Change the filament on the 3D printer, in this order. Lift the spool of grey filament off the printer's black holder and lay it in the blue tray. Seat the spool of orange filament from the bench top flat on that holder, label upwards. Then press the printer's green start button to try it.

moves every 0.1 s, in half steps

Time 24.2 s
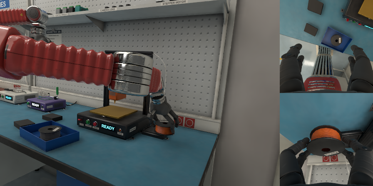C508 R533566467529587540419500559087t519447647i518551647m482550647r482447647e495503364 L378507476500600500598500479126t518574647i518426647m482426647r482574647e298462465

R480482605502488501500
R481484601502488501500
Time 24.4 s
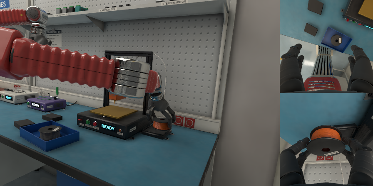C508 R531565478527587541417500555087t519447647i518551647m482550647r482447647e493506374 L378507476500600500598500479126t518574647i518426647m482426647r482574647e298462465

R482492597502488499500
R484506583501490498500
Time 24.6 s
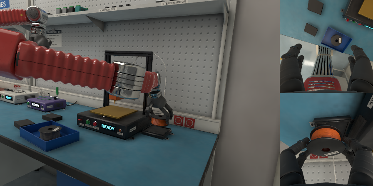C508 R529565488525587543414499551087t519447647i518551647m482550647r482447647e490508385 L378507476500600500598500479126t518574647i518426647m482426647r482574647e298462465

R490526549501494498500
R496540520
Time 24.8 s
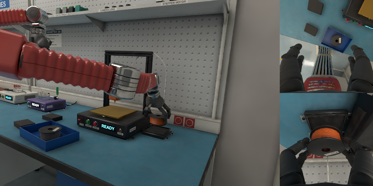C508 R528567495524587543413500549087t519447647i518551647m482550647r482447647e487510392 L378507476500600500598500479126t518574647i518426647m482426647r482574647e298462465

R501542498
R499532496
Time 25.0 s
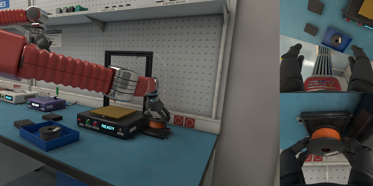C508 R528573495524587543413500549087t519447647i518551647m482550647r482447647e486512393 L378507476500600500598500479126t518574647i518426647m482426647r482574647e298462465

R499522498
R499516498
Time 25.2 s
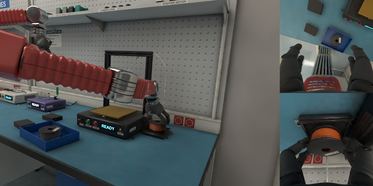C508 R528576495524587544413500549087t519447647i518551647m482550647r482447647e485513393 L378507476500600500598500479126t518574647i518426647m482426647r482574647e298462465

hold
R499498498
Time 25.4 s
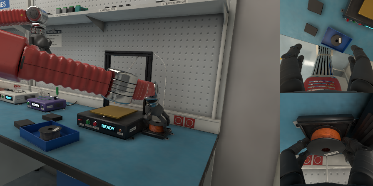C508 R528577495524587544413500549087t519447647i518551646m482550647r482447647e485514393 L378507476500600500598500479126t518574647i518426647m482426647r482574647e298462465

hold
R499496498
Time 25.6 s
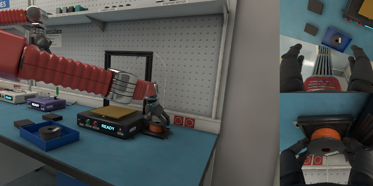C508 R528577495525587544413500549087t519447647i518551646m482550647r482447647e485514393 L378507476500600500598500479126t518574647i518426647m482426647r482574647e298462465

R499498498t499522499i501465495m501467496r501535496 L501500498
Rt500508500i500488500m500489500r500512500 L509510496505502497500
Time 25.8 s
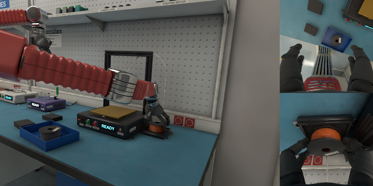C508 R528577495525587544413500549088t519447647i518551646m482550647r482447647e485514393 L378508476500600500598500479126t518574647i518426647m482426647r482574647e298462465

R499500498t500499500i500500501m500500501r500500501 L522524496509504496500
R501498498i500501500m500501500r500499500 L541546495516506494500
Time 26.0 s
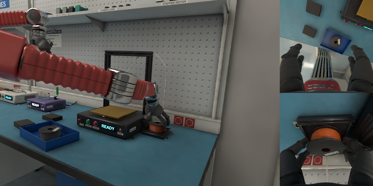C508 R528577495525587544413500549091t519445647i518552647m482552647r482445647e485514393 L381511476502600504597499477126t518574647i518426647m482426647r482574647e299463465

R501496498t500499500 L556564493523510492500
R501496498i500501500m500500499r500500499 L567578492528512489500
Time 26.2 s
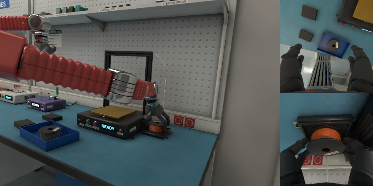C508 R528577495524587544413500549093t519445647i518553647m482553647r482444646e485514393 L389520476506599515596499473126t518574647i518426647m482426647r482574647e304466466

R499492498t500498500i500502500m500502500r500498500 L571582492531512488500
R498480493t500494500i500506500m500506500r500494500 L573588492531512488500
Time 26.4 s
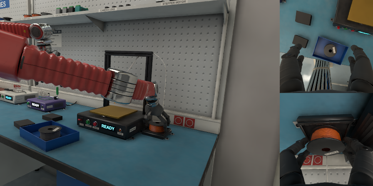C508 R528577495525587544413500549094t519444647i518554647m482554647r482443646e485514393 L395527475509597523595498469126t518574647i518426647m482426647r482574647e306468466

R495464490t499491500i500509500m500511500r500489500 L573586492531512488500
R492446483i500509500m500510500r500491500 L571586492531512488500
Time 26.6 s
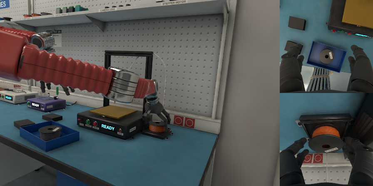C508 R527573494525587544413500549106t519438647i518560647m482560647r482437646e486513392 L403536475514594532594498465126t518574647i518426647m482426647r482574647e312471465

R486430475m500506500r500496500 L571586493531512488500
R481420465t500499500r500501500 L571586493531512488500
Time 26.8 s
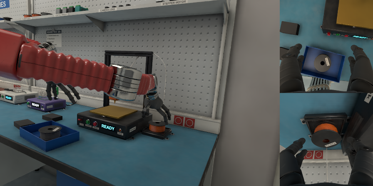C508 R526565491525586544413500549112t518436647i518563647m482564647r482434646e488510388 L410546475519589541592498461126t518574647i518426647m482426647r482574647e318475464

R477418458 L570586495531512488500
R479422458t500501500 L565580500528512489500
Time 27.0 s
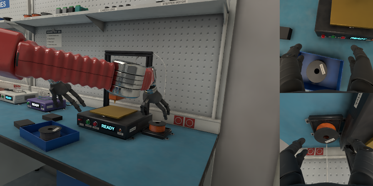C508 R524557487525586544413500549112t518436647i518564647m482564647r482436646e491507382 L418554475524584549590499457126t518574647i518426647m482426647r482574647e325480462

R480428461 L557576506524510490500
R482440468 L544564515517506492500
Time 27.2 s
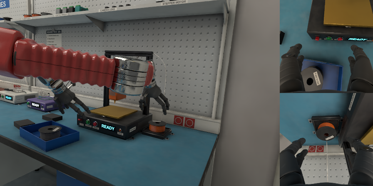C508 R522551483525586544413500549111t518436647i518564647m482564647r482436646e492504377 L423562476529579554589500454126t518574647i518426647m482426647r482574647e330486460

R484454475 L530550519510504495500
R489464482e506480481 L520534518
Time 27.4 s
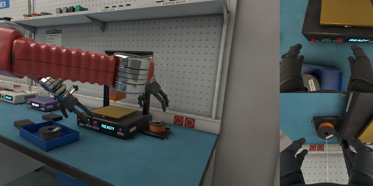C508 R520546481525586544413500549111t518436647i518564647m482564647r482436646e493502375 L426567478530577556588500453126t518574647i518426647m482426647r482574647e333490459

R492476485 L511522514
L504510507
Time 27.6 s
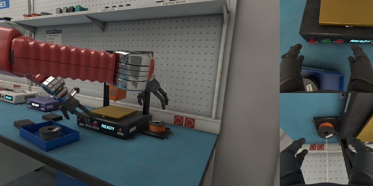C508 R520544480525586544413500549111t518436647i518564647m482564647r482436646e494500373 L427569479531577556588500453126t518574647i518426647m482426647r482574647e334492458

R499494496
L500496500
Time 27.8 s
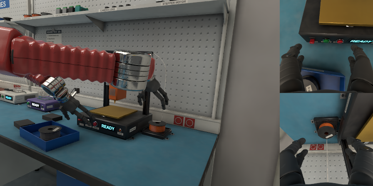C508 R520544480525587544413500549111t518436647i518564647m482564647r482436646e494500373 L427569479531577556588500453126t518574647i518426647m482426647r482574647e334493458

hold
Lt500499500
Lt500482507i500508504m500508504r500492504
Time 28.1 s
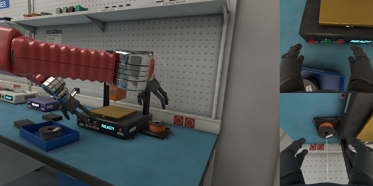C508 R520544480525587544413500549111t518436647i518564647m482564647r482436646e494500373 L427569479531577556588500453126t518574647i518426647m482426647r482574647e334493458

Lt500450510i500527509m500527509r500473509
Lt500420502i500550510m500550510r500450510
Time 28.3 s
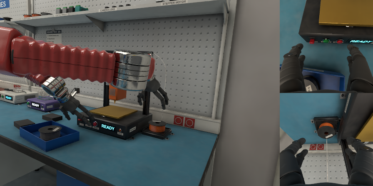C508 R520544480525587544413500549111t518436647i518564647m482564647r482436646e494500373 L427569479531577556588500453108t518556653i518433650m482433650r482567650e334493458

Lt500404479i500551507m500551507r500449507
Li500544501m500544501r500456501
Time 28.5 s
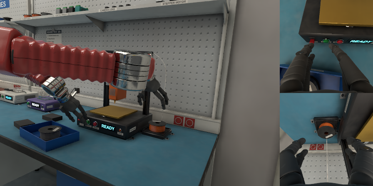C508 R520544480525587544413500549111t518436647i518564647m482564647r482436646e494500373 L427569479531577556588500453017t518498653i518465657m482465657r482535657e334493458

Lt500465481
Lt500486490i500512499m500509499r500491499
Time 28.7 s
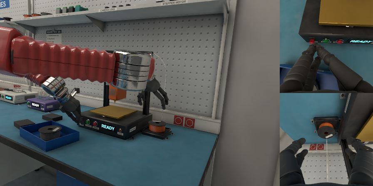C508 R520544480525587544413500549111t518436647i518564647m482564647r482436646e494500373 L427569479531577556588500453000t518477644i518468658m482486656r482514656e334493458

Lt498490493i500521496m500504497r500496497
Lt492500497i500525485m500509485r500492486
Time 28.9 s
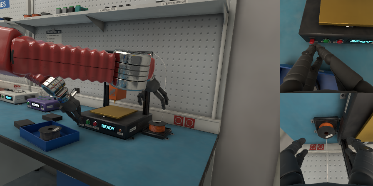C508 R520544480525587544413500549111t518436647i518564647m482564647r482436646e494500373 L427569479531577556588500453000t518478644i518468658m482488656r482512656e334493458

Lt486514501i500523466m500504466r500496466
Lt485522502i500519455m500500458r500502460
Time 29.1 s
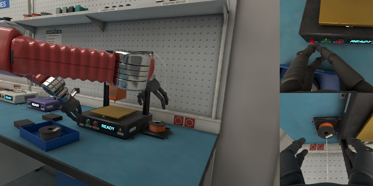C508 R520544480525587544413500549111t518436647i518564647m482564647r482436646e494500373 L427569479531577556588500453000t512482644i518476650m482494644r482506645e334493458

Lt489521502i500512460m500496465r500504464
Lt497508499m500495481r500505480
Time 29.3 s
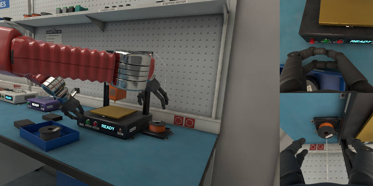C508 R520544480525587544413500549111t518436647i518564647m482564647r482436646e494500373 L427569479531577556588500453000t503497646i518491617m482493616r482508617e334493458

Lt498505499r500502495
Lt499501500i500498497m500497497r500502497
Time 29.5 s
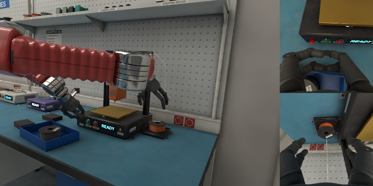C508 R520544480525587544413500549111t518436647i518564647m482564647r482436646e494500373 L427569479531577556588500453000t502499645i518488611m482490610r482510610e334493458

L500500500t499501501
L504510507i500500499
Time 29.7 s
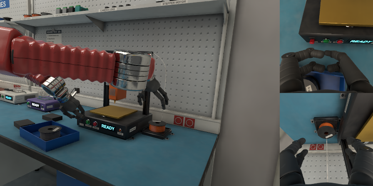C508 R520544480525587544413500549111t518436647i518564647m482564647r482436646e494500373 L427569480531577556588500453000t501501646i518488609m482489608r482511609e334493458

L508522515
L512532524i500501500
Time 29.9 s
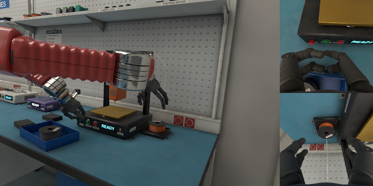C508 R520544480525587544413500549111t518436647i518564647m482564647r482436646e494500373 L428572481531577556588500453000t501500646i518488609m482489608r482511608e335495458

L514532529t500500501i500501499
L515520527
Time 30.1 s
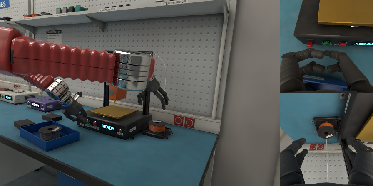C508 R520544480525587544413500549111t518436647i518564647m482564647r482436646e494500373 L430576484530577556588500453000t501500646i518488609m482489608r482511608e336498457

L514506523
L511500520
